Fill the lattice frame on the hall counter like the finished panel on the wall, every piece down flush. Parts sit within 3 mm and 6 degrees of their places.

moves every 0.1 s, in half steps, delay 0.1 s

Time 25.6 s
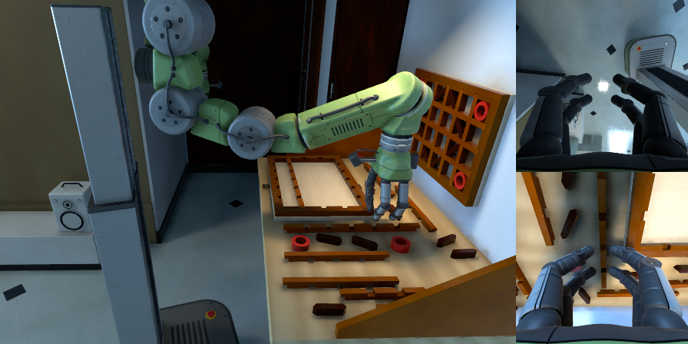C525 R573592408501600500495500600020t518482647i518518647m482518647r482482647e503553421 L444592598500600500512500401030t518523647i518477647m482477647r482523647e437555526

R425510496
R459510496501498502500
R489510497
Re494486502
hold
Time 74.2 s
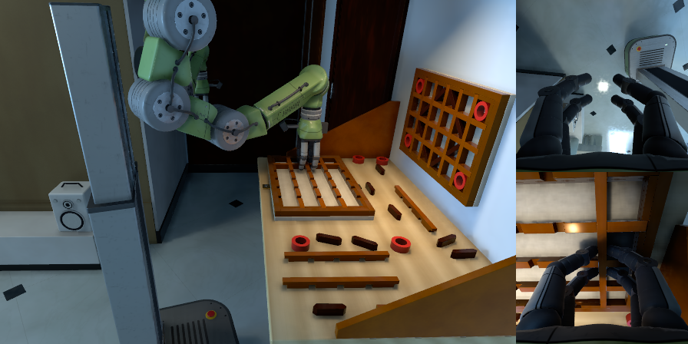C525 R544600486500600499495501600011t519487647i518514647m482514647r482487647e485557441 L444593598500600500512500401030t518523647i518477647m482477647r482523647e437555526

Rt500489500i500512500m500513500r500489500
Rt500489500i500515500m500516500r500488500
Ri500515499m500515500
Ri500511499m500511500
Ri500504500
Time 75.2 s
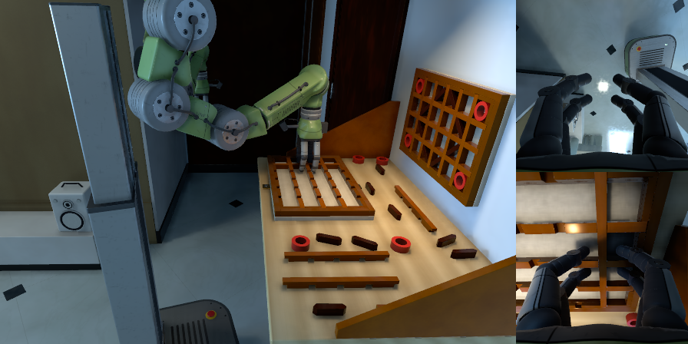C525 R544600486500600499495501600036t519476647i518528647m482532646r482475646e485557441 L444593598500600500512500401030t518523647i518477647m482477647r482523647e437555526

R513466475t500504500i500490500m500489500r500505500
R525470453i500495500m500494500r500504500
R538480426i500499500r500501500
R545490407t500505498i500494498m500494498r500506498
R542498399t500501500i500499500m500497500r500501500
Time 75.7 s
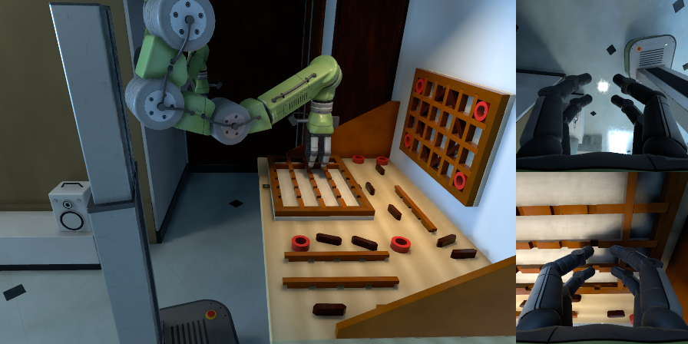C525 R551593474500600499495501600022t519481647i518520647m482521647r482481646e486552439 L444593598500600500512500401030t518523647i518477647m482477647r482523647e437555526

R537500396t500504499i500495499m500495499r500505499
R530500394t500498501i500501501m500500501r500499501
R524498394
R517498392
R510498390500500500500
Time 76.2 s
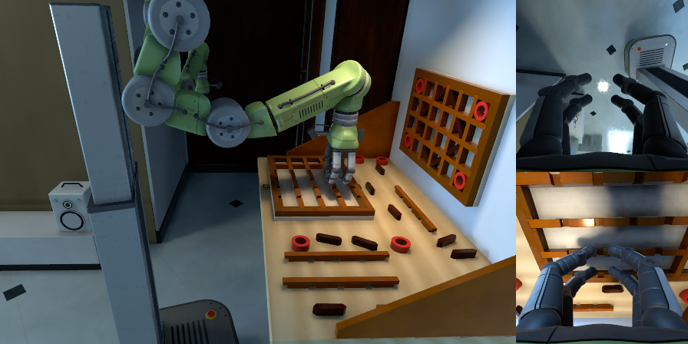C525 R560593446500600500495500600018t519483647i518517646m482518647r482483646e487551432 L444593598500600500512500401030t518523647i518477647m482477647r482523647e437555526

R502500391i500501500
R493500389
R485500391
R480500393e489508478
R471500394e490516480
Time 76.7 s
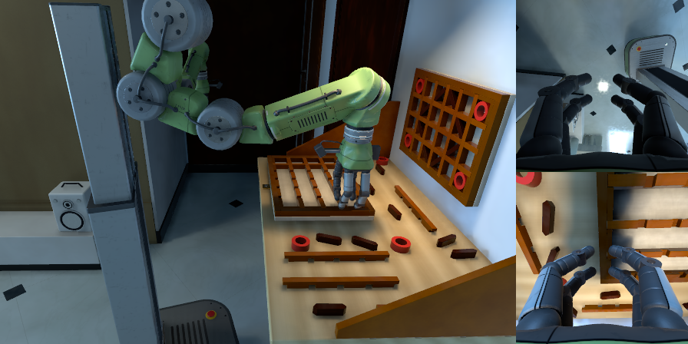C525 R559593416499600500495500600020t519482647i518518647m482518647r482483646e486550425 L444593598500600500512500401030t518523647i518477647m482477647r482523647e437555526

R466498395e488506481
R460498397
R455500401e486506483
R449500403e486508483
R446498406499500498500e485500484
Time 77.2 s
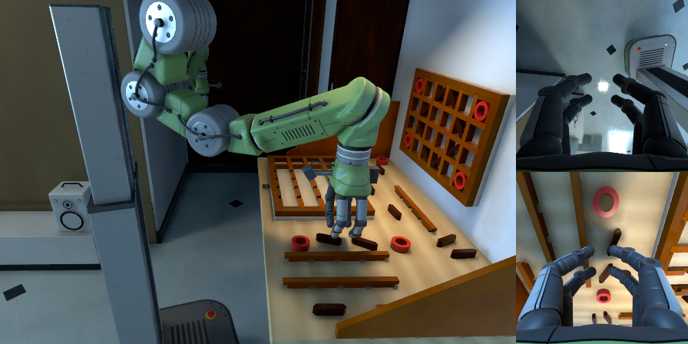C525 R550593391499600500495500600020t519482647i518518647m482518647r482483646e483552420 L444593598500600500512500401030t518523647i518477647m482477647r482523647e437556526

R443498409e486500483
R440500414e490504482
R446506427e493502485
R458508444
R476508470
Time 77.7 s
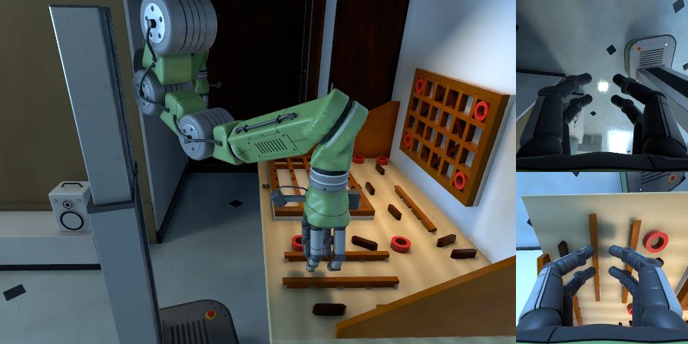C525 R534594366500600501495499600020t519482647i518518647m482518647r482483646e480552415 L444593598500600500512500401030t518523647i518477647m482477647r482523647e437556526

R493506492
hold
R501500502
R498500501
hold
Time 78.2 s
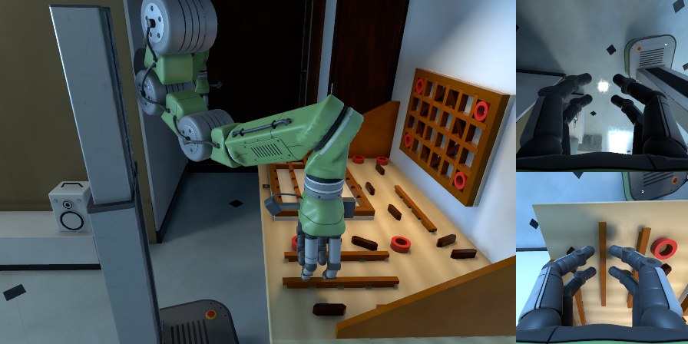C525 R533595363500600500495500600020t519482647i518518647m482518647r482483646e479553415 L444593598500600500512500401030t518523647i518477647m482477647r482523647e437556526

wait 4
R499500502
hold
hold
R500502500
R501516502500502500500
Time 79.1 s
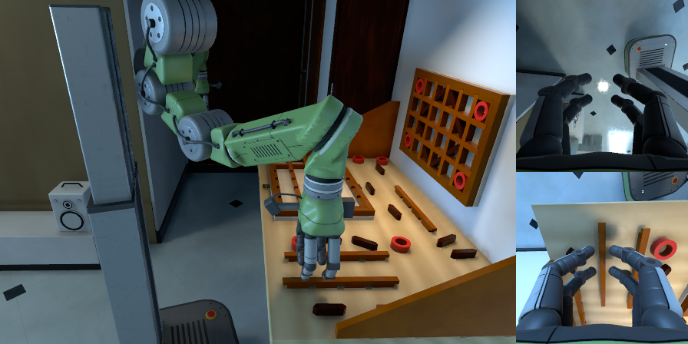C525 R532595364500600500495500600020t519482647i518518647m482518647r482483646e479553415 L444593598500600500512500401030t518523647i518477647m482477647r482523647e437556526

R499532502
R499538502
R498534501
R498520501
hold
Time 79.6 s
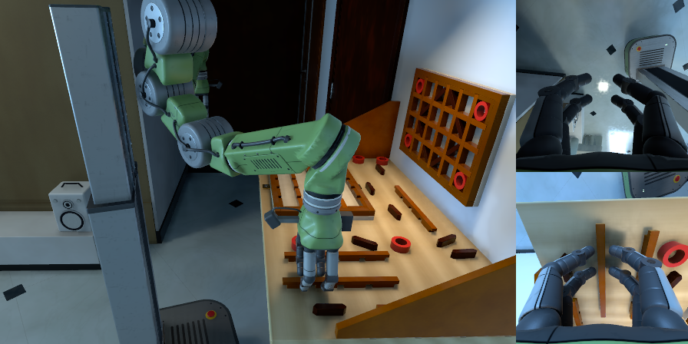C525 R533602364500600500496500600020t519482647i518518647m482518647r482483646e478558415 L444593598500600500512500401030t518523647i518477647m482477647r482523647e437556526

R498500501
hold
Rt500503500i500497500m500497500r500502500
Rt500505500i500495500m500495500r500505500
Rt500505500m500495500
Rt500505500i500495500m500495500r500505500
Rt500505500i500495500m500495500r500505500
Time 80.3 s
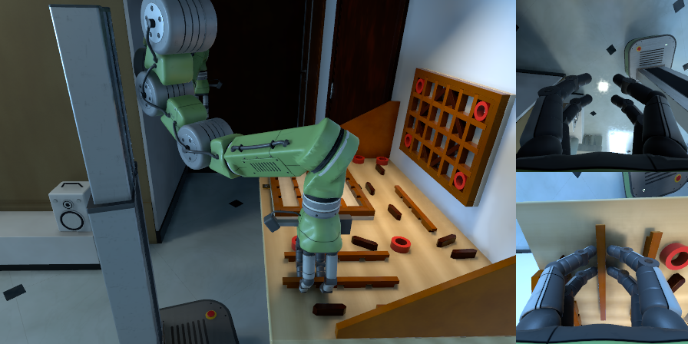C525 R532603364500600500496500600012t519486647i518514647m482514647r482486646e478558416 L444593598500600500512500401030t518523647i518477647m482477647r482523647e437556526

Rt500503500i500499500m500494500r500501500
Rt500505498i500493497m500492497r500507497
Rt500510495i500485493m500485493r500514493
R499498498t500514493i500479490m500480490r500521490
R499476498m500481490
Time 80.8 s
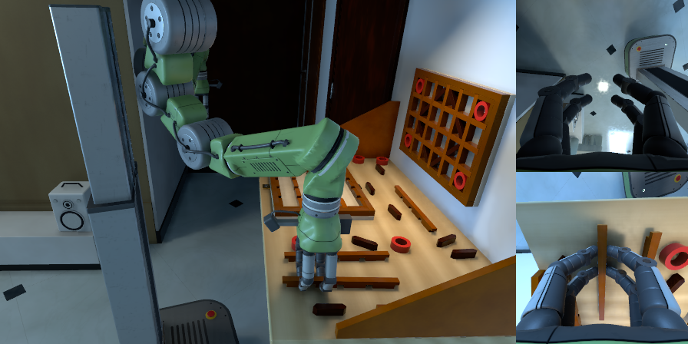C525 R532603364500600500496500600008t519489647i518513647m482511647r482488646e478558416 L444593598500600500512500401030t518523647i518477647m482477647r482523647e437556526

R501454502r500519491
R510450518
R522460537
R537478558500498500500
R548490575500496500500
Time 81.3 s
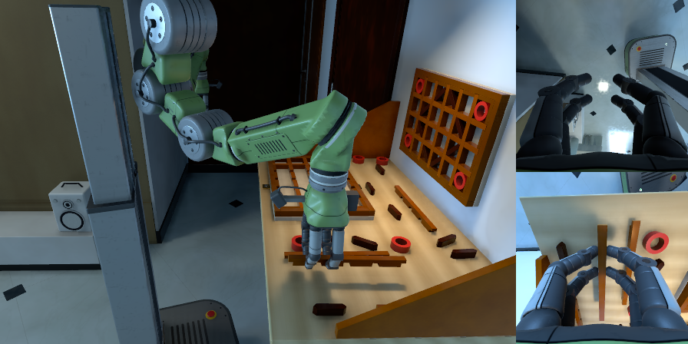C525 R536593369500600500496500600006t519490646i518512646m482511646r482488646e479553416 L444593598500600500512500401030t518523647i518477647m482477647r482523647e437556526

R551496583
R551498585502498499500
R550498587502496499500
R547500586502496499500
R545500586502496499500
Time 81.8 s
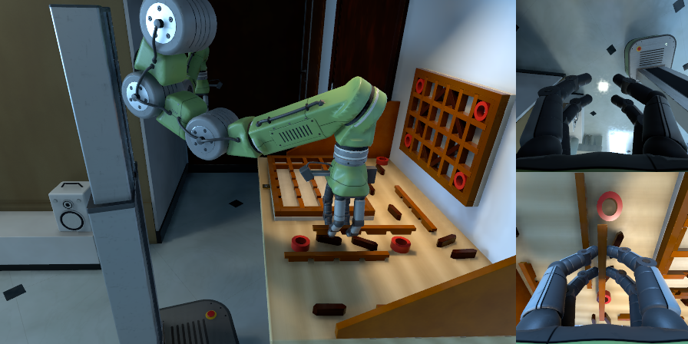C525 R550593392500600499492501600006t519490646i518512646m482511646r482488646e482554420 L444593598500600500512500401030t518523647i518477647m482477647r482523647e437556526

R542498588502496499500e519494515
R538498591502494499500e518494517
R532498591501494498500e518500517
R518500580501492498500e509504516
R506498567502494499500e500496515 Le500502500
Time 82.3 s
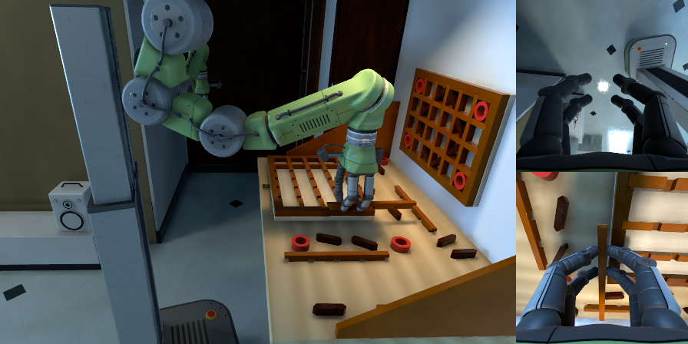C525 R561593417500600499488501599006t519490646i518512646m482511646r482488646e488554424 L444593598500600500512500401030t518523647i518477647m482477647r482523647e437556526

R500498561e498492513 Le500504500
R499498563
R496500575500502500500
R493500586500504500500
R482498591502506499500
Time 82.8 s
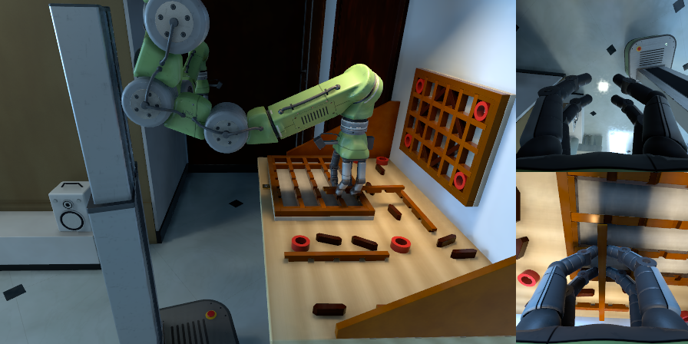C525 R561593436499600499487501599006t519490646i518512646m482511646r482488646e488553429 L444593598500600500512500401030t518523647i518477647m482477647r482523647e437556526

R466498588502506499500
R446498577502506499500
R430498564502506499500
R417498544500506500500
R412500527500506500500
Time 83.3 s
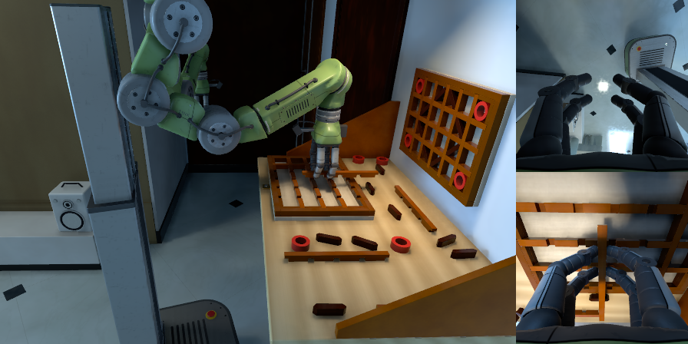C525 R548593458500600499493501600006t519490646i518512646m482511646r482488646e482556432 L444593598500600500512500401030t518523647i518477647m482477647r482523647e437556526

R420506512502504501500
R436510503502504501500
R464510499501502502500
R489508497
hold
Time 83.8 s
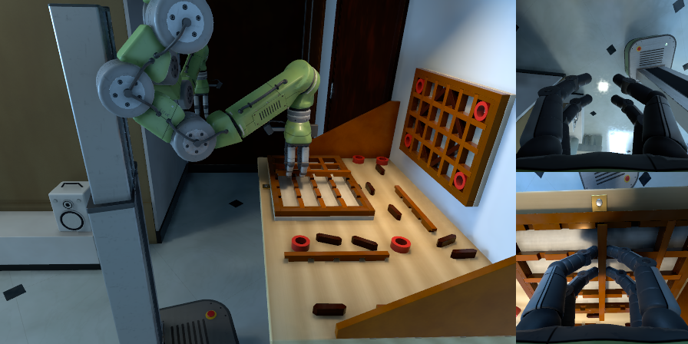C525 R532594460501600500496500600006t519490646i518512646m482511646r482488646e468559428 L444593598500600500512500401030t518523647i518477647m482477647r482523647e437556526

R499502498
hold
hold
hold
hold
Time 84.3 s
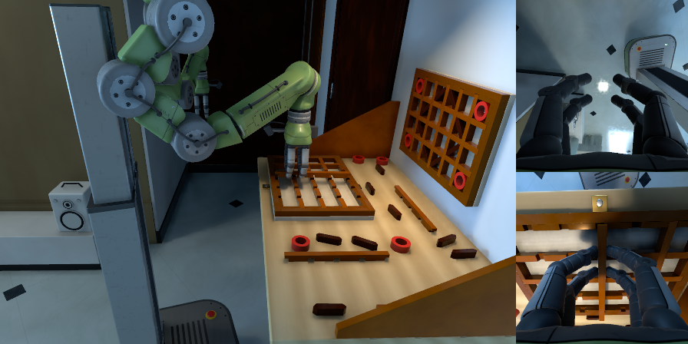C525 R532595460500600500496500600006t519490646i518512646m482511646r482488646e468559428 L444593598500600500512500401030t518523647i518477647m482477647r482523647e437556526

hold
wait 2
R499504496500496500500
R501508496500494500500
R501512498
R499514498
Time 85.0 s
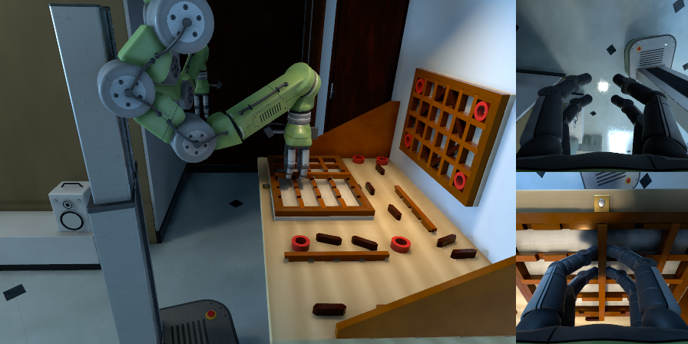C525 R532596460500600500493500600006t519490646i518512646m482511646r482488646e468559428 L444593598500600500512500401030t518523647i518477647m482477647r482523647e437556526

R499512498
R499508498
R498506499
R496506499
R498508499
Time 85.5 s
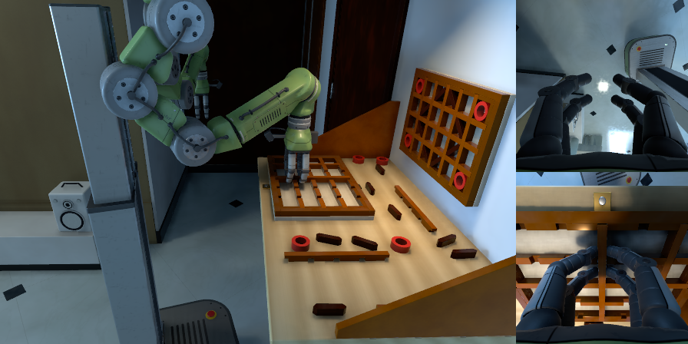C525 R532599460500600500493500600006t519490646i518512646m482511646r482488646e467562428 L444593598500600500512500401030t518523647i518477647m482477647r482523647e437556526

R499510498
hold
hold
hold
Rt500509496i500485494m500486494r500515494
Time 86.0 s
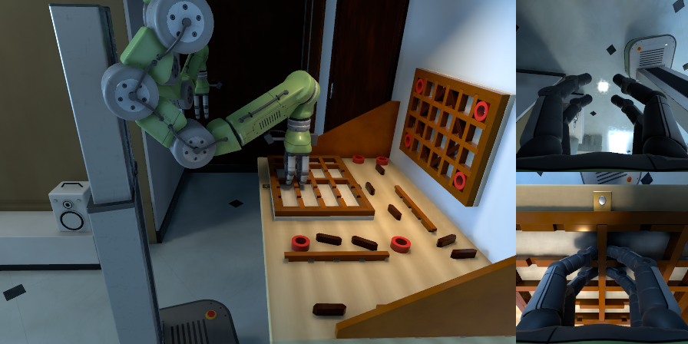C525 R532600460500600500493500600007t519489646i518512646m482511646r482488646e467563428 L444593598500600500512500401030t518523647i518477647m482477647r482523647e437556526

R498500499t500503498i500495498m500495498r500505498
Rt500499500i500501500m500501500r500499500
Rt500499500m500501500r500499500
Rt500499500i500502500m500502500r500498500
Rt500498500i500502500m500502500r500498500
Rt500494500i500506500m500506500r500494500
R499500498t500487500i500513500m500513500r500487500
Rt500484500i500516500m500516500r500484500
Rt500487500i500511500m500515500r500485500
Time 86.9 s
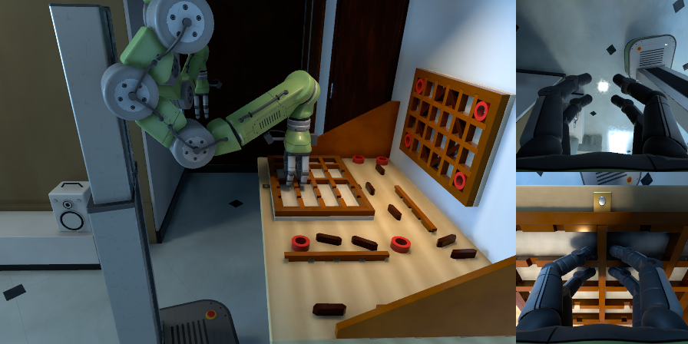C525 R532600460500600500493500600026t519479647i518521646m482520646r482479646e467563428 L444593598500600500512500401030t518523647i518477647m482477647r482523647e437556526

Rt500497500m500511500r500489500
Rt500502500i500501500
Ri500499500m500503500r500497500
Rt500502500i500498500m500501500r500500501
Rm500498500r500504500
Ri500498500m500495500r500506500
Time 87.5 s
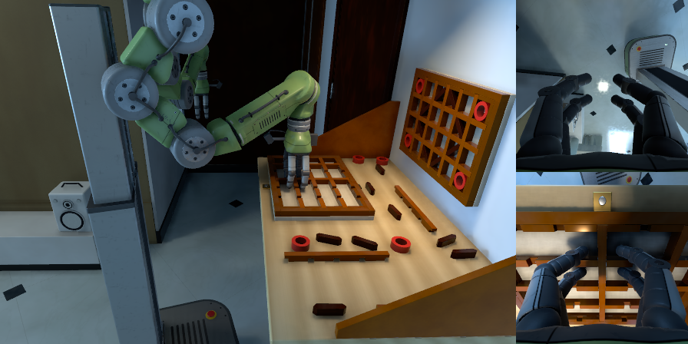C525 R532600460500600500493500600038t519473647i518528646m482533646r482467646e467563428 L444593598500600500512500401030t518523647i518477647m482477647r482523647e437556526

Ri500498500m500494500r500507500
R500496500t500504500i500497500m500498500r500503500
R500482500t500505500i500496500m500494500r500506500
R506470500t500505500i500496500m500490500r500510500
R528466502t500505500i500496500r500504500
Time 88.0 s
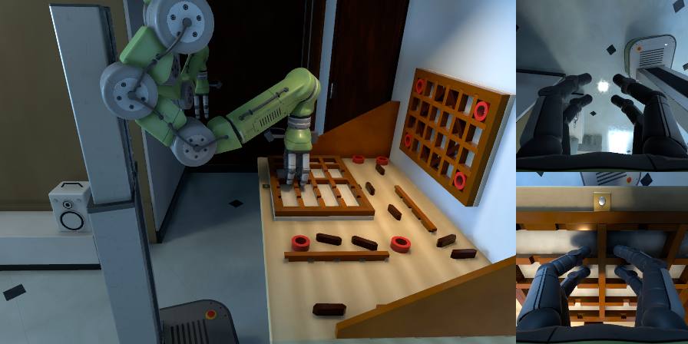C525 R533598460500600500493500600030t519478647i518524646m482526646r482474646e467561428 L444593598500600500512500401030t518523647i518477647m482477647r482523647e437556526

R553470502i500496500m500496500r500505500
R580480501i500496500m500497500r500503500
R598492491t500503499i500496499m500496499r500506499
R603498475t500501500i500500501m500500501r500500501
R596498458501502498500t500502499i500497499m500498499r500503499
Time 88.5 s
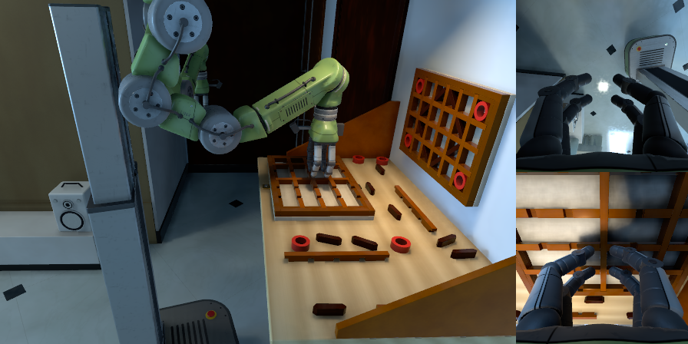C525 R552593459499600500493500600020t519483646i518519646m482518646r482482646e482556433 L444593598501600500512500401030t518523647i518477647m482477647r482523647e437556526

R579498436t500499501i500499501m500501501r500500501
R560498417499502498500i500499500
R541498402
R524500394
R509500393
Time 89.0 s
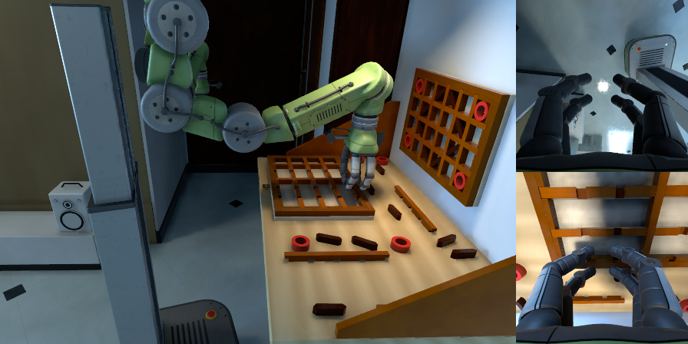C525 R570593439499600500495500600020t519482647i518518647m482519647r482482647e497554431 L444593598500600500512500401030t518523647i518477647m482477647r482523647e437556526

R498500392499502498500
R490498394
R484498394
R478500394
R475500397
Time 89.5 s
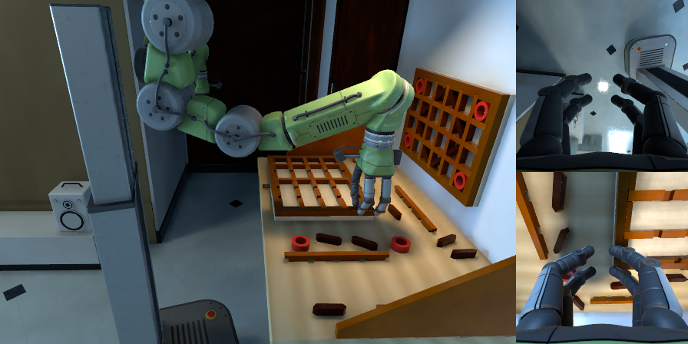C525 R568593410500600500495500600020t519482647i518518646m482519647r482482647e496553423 L444593598500600500512500401030t518523647i518477647m482477647r482523647e437556526

R471500398
R470500403
R472504416498502501500
R479506439
R487508471
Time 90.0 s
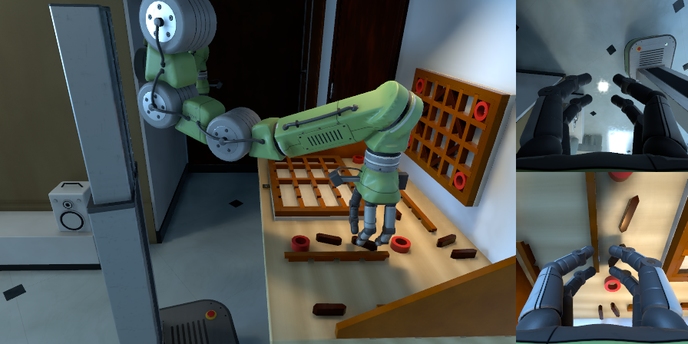C525 R561594384500600500496500600020t519482647i518518646m482519647r482482647e494552415 L444593598500600500512500401030t518523647i518477647m482477647r482523647e437556526

R493506492
hold
hold
hold
hold
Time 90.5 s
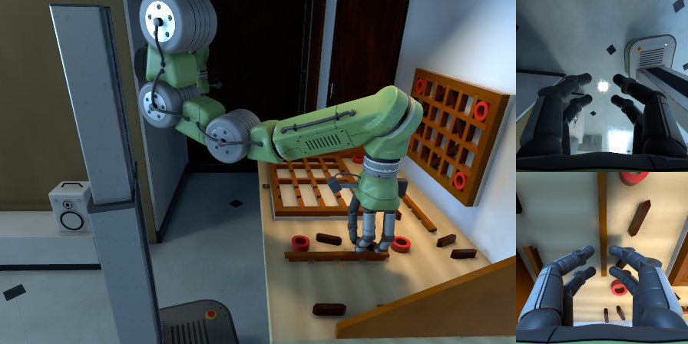C525 R560595382499600500496500600020t519482647i518518646m482519647r482482647e494553414 L444593598500600500512500401030t518523647i518477647m482477647r482523647e437556526

hold
R498518501
R498534501
R498538501
R498534501
R498520501501500498500
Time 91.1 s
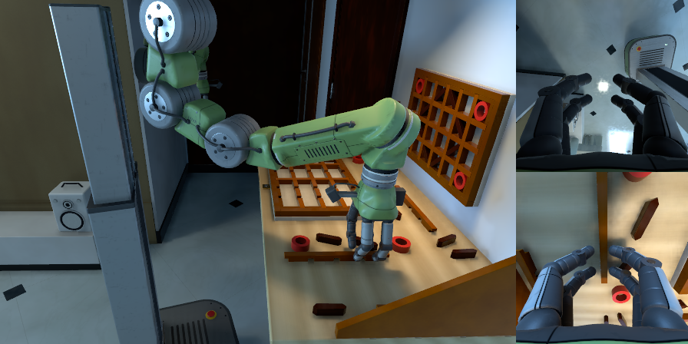C525 R560601382499600500496500600020t519482647i518518646m482519647r482482647e493556414 L444593598500600500512500401030t518523647i518477647m482477647r482523647e437556526

hold
Rr500499500
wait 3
Rt500500499
hold
R498500501
hold
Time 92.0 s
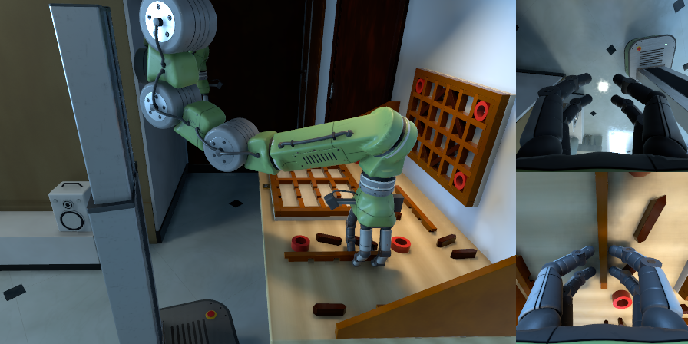C525 R560603382500600500496500600020t519482646i518518646m482519647r482482647e493558414 L444593598500600500512500401030t518523647i518477647m482477647r482523647e437556526

hold
Rt500504501i500495500m500494500r500505500
hold
Rt500504500m500494500r500506500
Rt500506500i500495500m500494500r500506500
Ri500495500m500494500r500506500
Rt500501500i500499500m500498499r500502499
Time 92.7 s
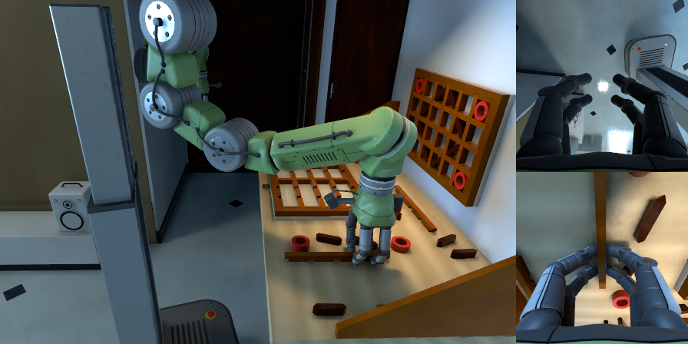C525 R560603383500600500496500600010t519487647i518513647m482513647r482487647e493558415 L444593598500600500512500401030t518523647i518477647m482477647r482523647e437556526

Rt500505497i500492496m500490496r500509496
Rt500510495i500484492m500483492r500516492
Rt500514493i500480490m500479489r500521490
R498500499t500513494m500480490
R498486499
